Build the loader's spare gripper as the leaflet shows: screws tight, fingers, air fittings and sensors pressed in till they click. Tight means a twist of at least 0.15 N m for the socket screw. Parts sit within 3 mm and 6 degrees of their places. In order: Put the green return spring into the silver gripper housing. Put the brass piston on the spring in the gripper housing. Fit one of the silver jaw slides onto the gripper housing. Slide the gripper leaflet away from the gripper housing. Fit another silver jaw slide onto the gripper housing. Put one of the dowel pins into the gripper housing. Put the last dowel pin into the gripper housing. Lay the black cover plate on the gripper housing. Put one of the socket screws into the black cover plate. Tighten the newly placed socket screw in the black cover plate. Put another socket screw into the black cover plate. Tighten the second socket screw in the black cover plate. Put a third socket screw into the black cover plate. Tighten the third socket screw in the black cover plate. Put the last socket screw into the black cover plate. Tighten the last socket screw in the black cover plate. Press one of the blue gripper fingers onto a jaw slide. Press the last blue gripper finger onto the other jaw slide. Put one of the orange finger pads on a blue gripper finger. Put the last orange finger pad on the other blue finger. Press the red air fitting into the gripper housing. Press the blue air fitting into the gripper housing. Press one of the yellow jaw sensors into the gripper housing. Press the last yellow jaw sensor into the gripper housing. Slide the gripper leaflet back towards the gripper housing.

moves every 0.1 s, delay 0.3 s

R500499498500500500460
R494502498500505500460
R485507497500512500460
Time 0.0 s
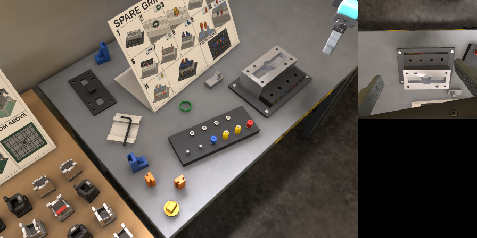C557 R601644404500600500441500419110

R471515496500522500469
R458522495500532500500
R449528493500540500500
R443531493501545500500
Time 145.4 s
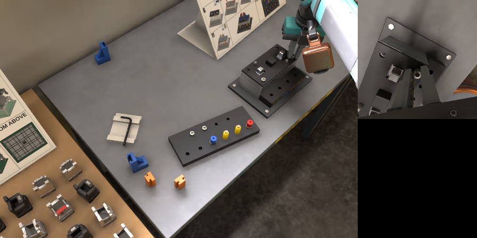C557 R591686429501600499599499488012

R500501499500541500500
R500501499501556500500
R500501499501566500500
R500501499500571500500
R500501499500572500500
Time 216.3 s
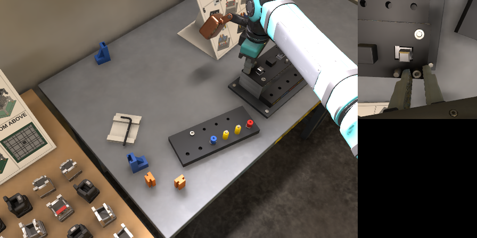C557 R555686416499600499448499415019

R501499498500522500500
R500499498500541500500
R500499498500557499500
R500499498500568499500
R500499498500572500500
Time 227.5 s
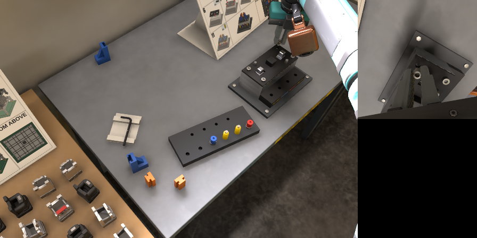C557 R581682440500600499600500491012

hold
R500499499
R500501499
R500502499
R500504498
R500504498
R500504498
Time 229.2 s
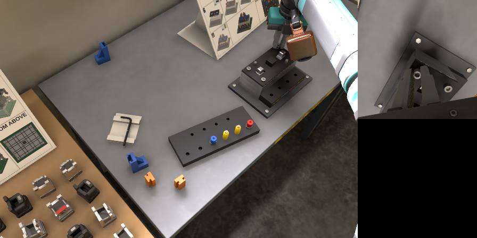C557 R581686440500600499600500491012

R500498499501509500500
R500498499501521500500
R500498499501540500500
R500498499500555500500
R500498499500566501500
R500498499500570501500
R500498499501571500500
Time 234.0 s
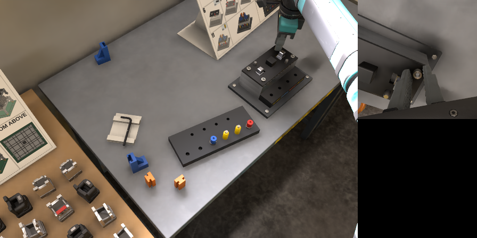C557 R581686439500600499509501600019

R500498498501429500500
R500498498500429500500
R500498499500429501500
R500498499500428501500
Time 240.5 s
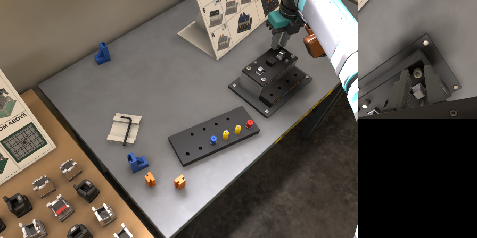C557 R581686439500600500593500538021

R500498499501429500500
R501498499501428500500
R501498499500428500500
R501498499500428500500
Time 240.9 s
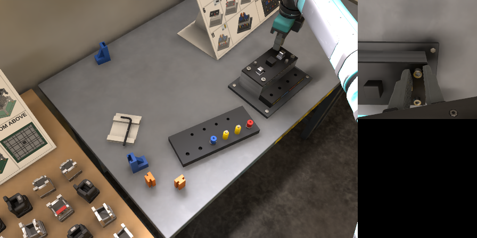C557 R581686440500600499539501592019

R500498498500429500500
R500498498501429500500
R500498498501429500500
R500498499501428501500
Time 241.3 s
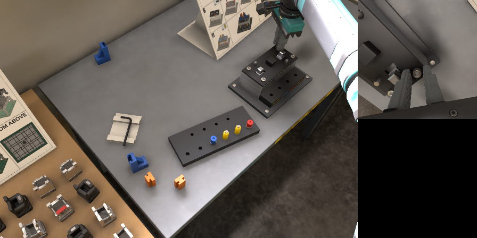C557 R581686440501600499459501591019

R500498499500428501500
R500499499500429501500
R501499499500429500500
R501498499500429500500
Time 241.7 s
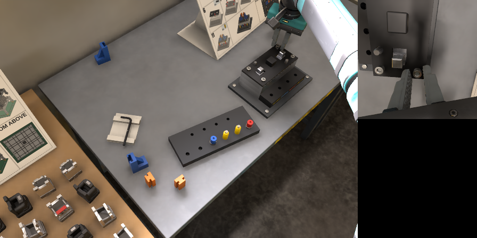C557 R581685440501600500406501533019

R501498498500428500500
R500498498500428501500
R500498498500428501500
R500498499500429501500
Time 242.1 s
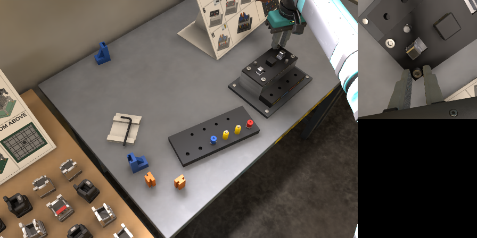C557 R581686440501600500407501463019

R500498499500429500500
R500499499500429500500
R500499499500429500500
R500498499500428500500
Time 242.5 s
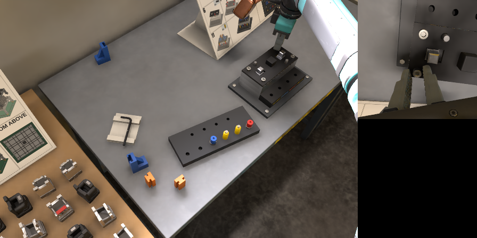C557 R581685439500600501464501407019

R500498499499428500500
R500498498500428499500
R500499498500429499500
R500498498500433500500
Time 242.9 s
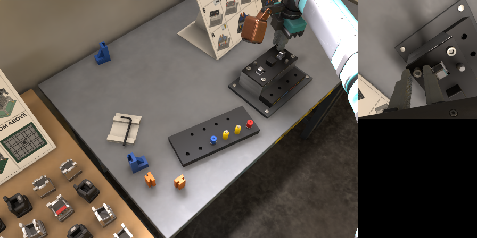C557 R581685440499600501543501410019

R500498499500451500500
hold
R501498499500491499500
hold
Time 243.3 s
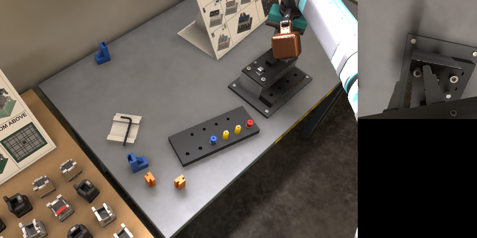C557 R581685439499600500595501469019

hold
hold
R500499499500510500481
R500499499500522500500
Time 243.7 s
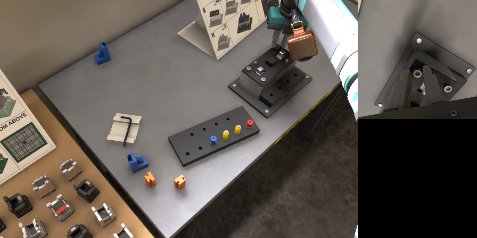C557 R581685440500600500600500492019

R500499499500541500500
R500499499500556500500
R500499499500566500500
R500499499501570500500
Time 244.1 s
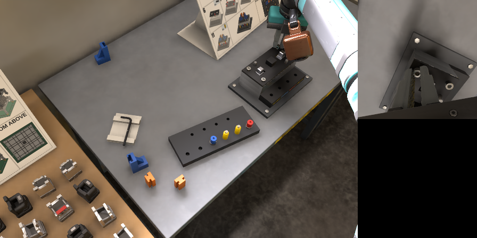C557 R581685440500600500596500473011

R500499499501571500500
R500499499501571500500
R500499499501571501500
R500499499501571501500
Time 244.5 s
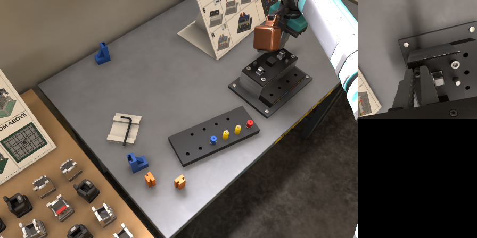C557 R581685439500600500558499419011

R500499499501572500500
R500499499501572500500
R500499499501572500500
R500499499501571500500
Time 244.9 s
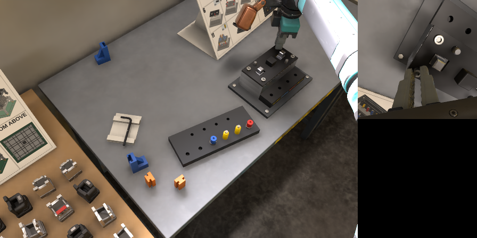C557 R581685440500600500481500402011

R500499499501571499500
R500499499501571499500
R500499499501572499500
R500499499501572500500
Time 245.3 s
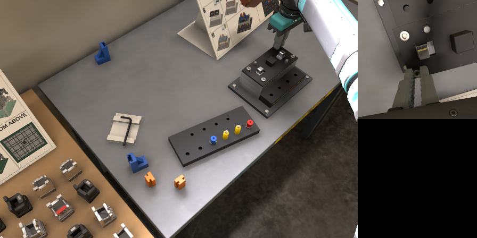C557 R581685440500600500415500447011

R500499499500572500500
R500499499500571500500
R500499499500571499500
R500499499500571499500
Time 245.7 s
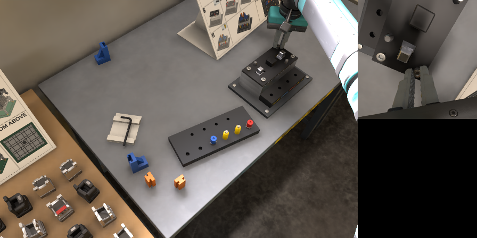C557 R581685440500600500407500536011

R500499499500572499500
R500499499500572500500
R500499499500572500500
R500499499500571500500
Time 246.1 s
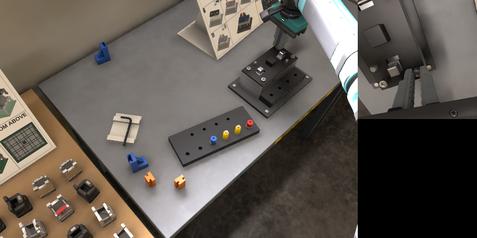C557 R581685440500600500452500588011

R500499499500571500500
R500499499500571500500
R500499499500572500500
R500499499500568500500
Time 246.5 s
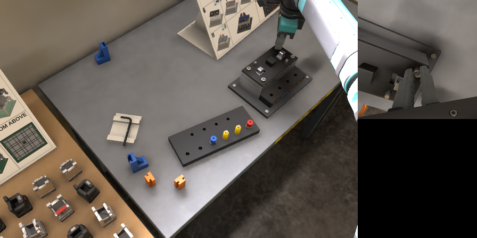C557 R581686439500600500532500595011

R500499499500549500500
hold
R500499499500509501500
hold
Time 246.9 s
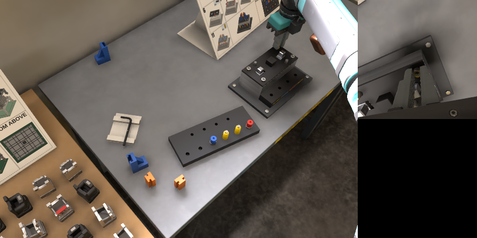C557 R581686440500600500590500543011

hold
hold
R500499499500490500510
R500499499500478500508
